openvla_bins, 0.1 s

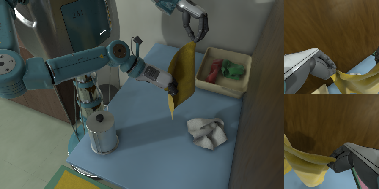R 93 -19 737, 42 39 82, 76 34 -55, 0, tips 16 47 121, 22 55 125, 5 53 124. L 185 -197 776, 9 91 40, -85 -14 51, 0, tips 12 -44 122, 20 -53 124, 4 -54 125. Base. Camera 1582, 0 -72 -70

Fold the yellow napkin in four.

128 127 123 120 121 125 0 128 128 128 128 128 128 128 128 128 128 130 132 131 128 128 0 128 128 128 128 128 128 128 128 128 128 128 128
